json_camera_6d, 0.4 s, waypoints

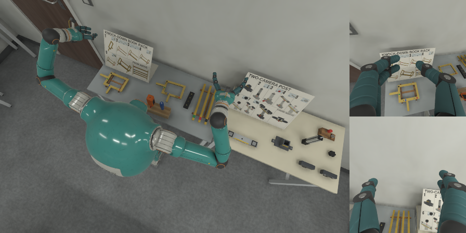R 266 -184 842, 34 -86 38, 94 27 -22, 126, tips 0 -75 146, 12 74 147, -12 74 147. L -486 -489 1019, 46 -44 77, 82 54 -19, 33, tips 0 26 145, 12 -24 147, -12 -24 147. Base. Camera 1295, 1 -33 -94
{"right": {"position": [0.266, -0.184, 0.842], "rotation": [-0.085, -0.429, -0.899, 0.938, 0.270, -0.217], "gripper": 0.126, "thumb": [0.000, -0.075, 0.146], "index": [0.012, 0.074, 0.147], "middle": [-0.012, 0.074, 0.147]}, "left": {"position": [-0.486, -0.489, 1.019], "rotation": [0.334, -0.717, -0.612, 0.820, 0.541, -0.186], "gripper": 0.033, "thumb": [0.000, 0.026, 0.145], "index": [0.012, -0.024, 0.147], "middle": [-0.012, -0.024, 0.147]}, "base": [0.000, 0.000, 0.000]}

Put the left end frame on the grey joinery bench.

{"right": {"position": [0.262, -0.201, 0.881], "rotation": [0.035, -0.470, -0.882, 0.959, 0.265, -0.103], "gripper": 0.107, "thumb": [0.000, -0.063, 0.146], "index": [0.012, 0.062, 0.147], "middle": [-0.012, 0.062, 0.147]}, "left": {"position": [-0.486, -0.488, 1.018], "rotation": [0.331, -0.709, -0.623, 0.816, 0.547, -0.189], "gripper": 0.034, "thumb": [0.000, 0.026, 0.146], "index": [0.012, -0.025, 0.146], "middle": [-0.012, -0.025, 0.146]}, "base": [0.000, 0.000, 0.000]}
